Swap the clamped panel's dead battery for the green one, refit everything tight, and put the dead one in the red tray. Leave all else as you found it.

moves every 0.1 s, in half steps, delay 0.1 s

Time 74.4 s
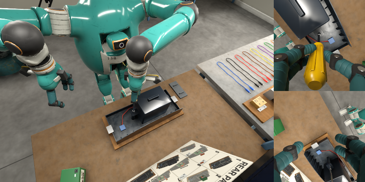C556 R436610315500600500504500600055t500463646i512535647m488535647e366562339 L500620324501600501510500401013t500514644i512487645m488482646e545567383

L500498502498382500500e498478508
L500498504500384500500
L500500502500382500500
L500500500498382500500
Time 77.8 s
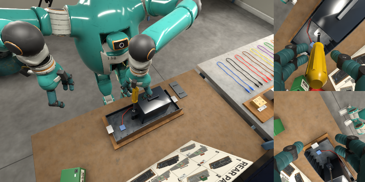C556 R436610315500600500504500600055t500463646i512535647m488535647e366561339 L501620325499600500581500442039t500528645i512473646m488473646e546564385

L498500496502616500500
L500500496500616500500
L498500498500616500500
L498500498500616498500
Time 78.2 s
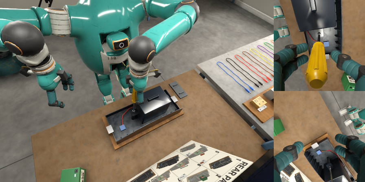C556 R436610315500600500504500600055t500463646i512535647m488535647e366561339 L501620324500600501507501400039t500528645i512473646m488473646e545568383

L496500498500616500500
L496500500500616500500
L496500500500616500500
L496500500500616500500
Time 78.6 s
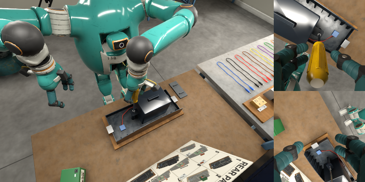C556 R436610315500600500504500600055t500463646i512535647m488535647e366561339 L500620324501600501428501431039t500528645i512473646m488473646e544571382

L498502500500616500500
L498500500500616500500
L498500502500616500500
L498500504500616500500
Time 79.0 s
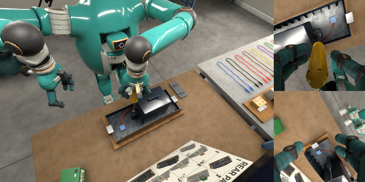C556 R436610315500600500504500600055t500463646i512535647m488535647e366561339 L500620324501600500401501512039t500528645i512473646m488473646e544573382

L500500502500616500500
L500500502502616500500
L500500502502616502500
L502500502502616502500
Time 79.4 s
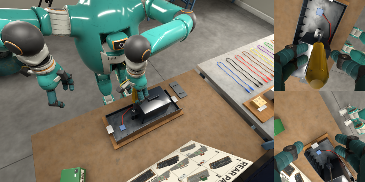C556 R436610315500600500504500600055t500463646i512535647m488535647e366561339 L499620325501600500446500584039t500528645i512473646m488473646e545575381

L502500502500608500500
L500500500500566500500
L500500500500524500500
hold
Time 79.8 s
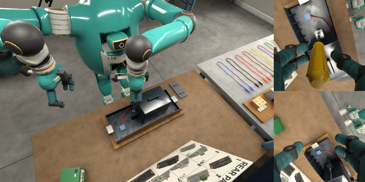C556 R436610315500600500504500600055t500463646i512535647m488535647e366561339 L500620325501600500495500600039t500528645i512473646m488473646e545576381

hold
L502500500500500500500t500496500i500504500m500504500
L502500500500502500500t500492498i500506499m500506499
Lt500497500i500503500m500503500
Lt500492500i500509500m500509500
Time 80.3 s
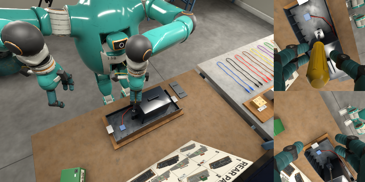C556 R436610315500600500504500600055t500463646i512535647m488535647e366561339 L500620325501600500496500600030t500524645i512477646m488476646e546576381

Lt500492498i500507499m500507499
Lt500476490i500519494m500519494
Lt500497501i500504501m500504501
Lt500492498i500506499m500509498
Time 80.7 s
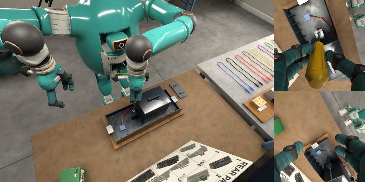C556 R436610315500600500504500600055t500463646i512535647m488535647e366561339 L500620325501600500496500600015t500516643i512485645m488482646e546576381

Lt500479490i500517493m500520492
L500502500500492500500t500466479i500526486m500529485
L500500500500452500500t500470482i500522489m500526487
L500498498500408500500t500472485i500520491m500525489
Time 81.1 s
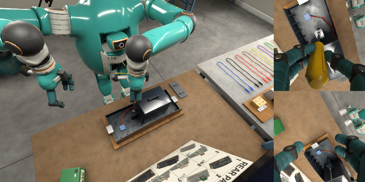C556 R436610315500600500504500600055t500463646i512535647m488535647e366561339 L500620325501600500489500599013t500515644i512487645m488483646e546576381

L500498498500388500500t500478490i500515494m500521492
L498498498500384500500t500476488i500517493m500522490
L500500498498384500500t500474486i500519491m500525489
L500500498498384500500i500520491e502484504
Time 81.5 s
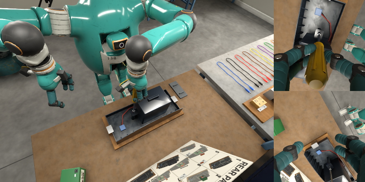C556 R436610315500600500504500600055t500463646i512535647m488535647e366561339 L500620325501600500419501558013t500515644i512487645m488483646e545574382

L502500500500382500500i500519491
L502500500500382500500t500475487i500518492m500524489
L502500498498384500500
L500500498498384500500
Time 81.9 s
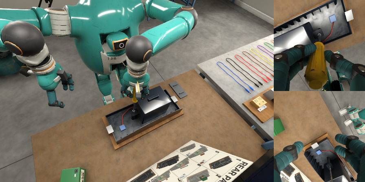C556 R436610315500600500504500600055t500463646i512535647m488535647e366562339 L500620324501600500403501474013t500515644i512487645m488483646e545571382

L502500500500382500500
L502500500500382500500
L502498500498382500500
L502498500498384500500
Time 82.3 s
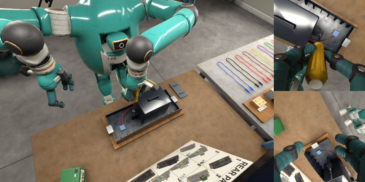C556 R436610315500600500504500600055t500463646i512535647m488535647e366562339 L500620324501600500458501409013t500515644i512487645m488483646e545569383

L502500502500384500500
L502500502500384500500
L500498502498382500500t500476488i500517493m500523490
L500498502498384500500
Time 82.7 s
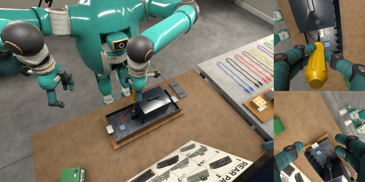C556 R436610315500600500504500600055t500463646i512535647m488535647e366562339 L501620325501600500544500410013t500515644i512487645m488483646e545566384

L500500500500384500500
L500500500500382500500e492476506
L498498502500384500500
L500498502500384500500
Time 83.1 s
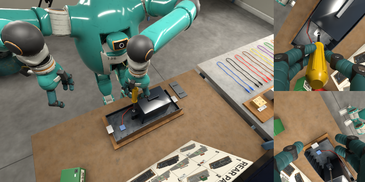C556 R436610315500600500504500600055t500463646i512535647m488535647e366562338 L500620325501600500597499477013t500515644i512487645m488483646e544561385

L500500500498382500500
L500500500498392500500
L500498502500432500500
Lt500477489i500516493
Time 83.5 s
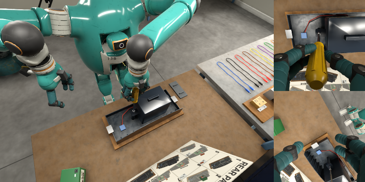C556 R436610315500600500504500600055t500463646i512535647m488535647e366562338 L500620325501600500584500554013t500515644i512487645m488483646e542558386

Lt500479490i500514494m500521491
L500500500500500500500t500485493i500510496m500516493
hold
hold
L498500502t500483493m500517493
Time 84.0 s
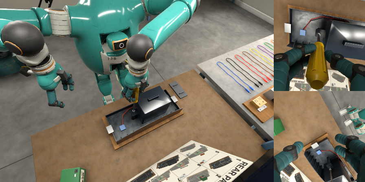C556 R436610315500600500504500600055t500463646i512535647m488535647e366562338 L500620325501600500581499558014t500516644i512487645m488483646e542558386

L498500502498500498500t500487495i500508497m500513495
Lt500496499i500503499m500505499
Lt500501500i500499500m500499500
Lt500502500i500498500m500498500
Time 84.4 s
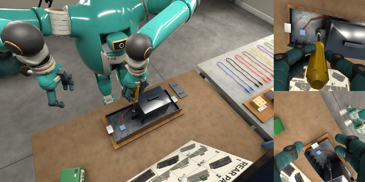C556 R436610315500600500504500600055t500463646i512535647m488535647e366562338 L500620326501600499582499558016t500517645i512486646m488482647e542557386

Lt500503500i500497500m500497500
Lt500504500i500496500m500496500
Lt500510500i500488501m500491500
Lt500508500m500493500
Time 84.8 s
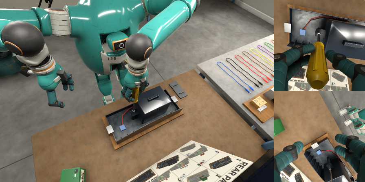C556 R436610315500600500504500600055t500463646i512535647m488535647e366562338 L500620325501600499581499558026t500522645i512481646m488478647e542557386

hold
hold
L500500500500508500500t500501501i500498500
L502500500500548500500
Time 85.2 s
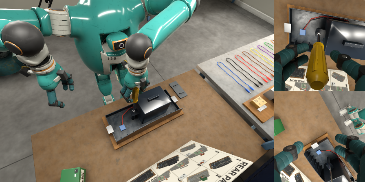C556 R436610315500600500504500600055t500463646i512535647m488535647e366562338 L500620325501600499583499556038t500528645i512473647m488473647e542557386

L502500500500592500500
L502500498502612500500
L502500498502614500500
L500500498500616500500
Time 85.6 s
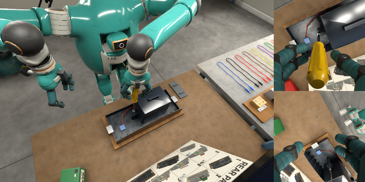C556 R436610315500600500504500600055t500463646i512535647m488535647e366562338 L501620325500600500598500483039t500528646i512473647m488473647e544561385

L500500498500616500500
L500500498502616500500
L500500498502614500500
L500500498500614500500
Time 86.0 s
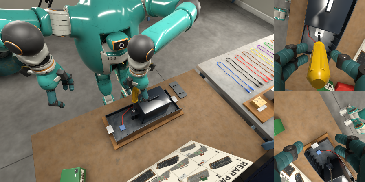C556 R436610315500600500504500600055t500463646i512535647m488535647e366562338 L501620325500600500550501413039t500528646i512473647m488473647e545566384

L498500498500616500500
L498502498500616498500
L498500498500614500500
L498500498500614500500
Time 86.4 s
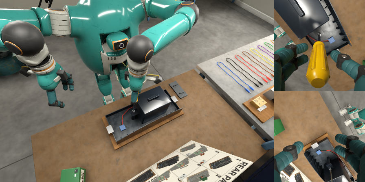C556 R436610315500600500504500600055t500463646i512535647m488535647e366562338 L500620324500600501466501406039t500528646i512473647m488473647e545569383

L498500500500616500500
L498500500500616500500
L498500502500616500500
L498502502500616500500
